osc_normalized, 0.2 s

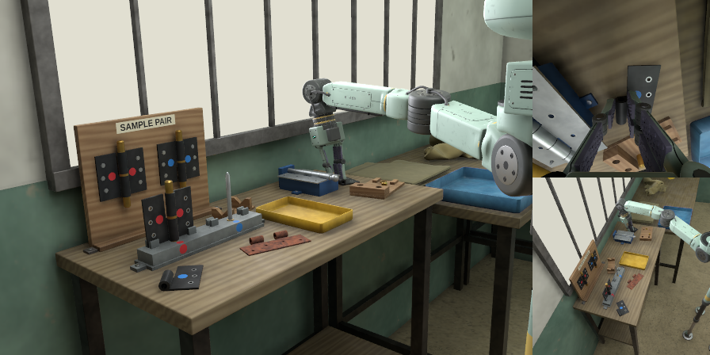R 872 -67 24, -20 -8 -98, -10 -99 10, 18. Base. Camera -300 841 390, 84 -49 -24, -51 -86 -4

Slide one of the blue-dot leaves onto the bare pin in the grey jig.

[0.000, 0.000, 0.084, 0.000, 0.000, 0.000, 1.00, 0.000, 0.000, 0.000]
